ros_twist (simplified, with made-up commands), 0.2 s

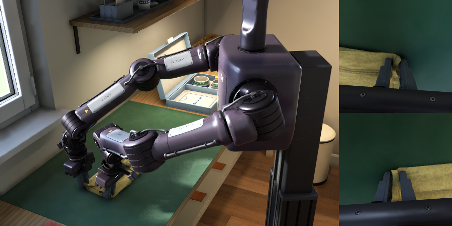R 615 -166 15, -3 -7 -100, -55 -83 8, 14. L 512 -98 16, 16 -18 -97, 56 83 -6, 14. Base. Camera 301 1093 954, -1 -89 -46, -100 2 -2

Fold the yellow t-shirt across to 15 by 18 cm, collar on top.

right_twist: {linear: {x: 0.000, y: 0.000, z: 0.000}, angular: {x: 0.00, y: 0.00, z: 0.00}}
right_gripper: {position: 0.013}
left_twist: {linear: {x: 0.000, y: 0.000, z: 0.000}, angular: {x: 0.00, y: 0.00, z: 0.00}}
left_gripper: {position: 0.013}
cmd_vel: {linear: {x: 0.000, y: 0.000}, angular: {z: 0.00}}
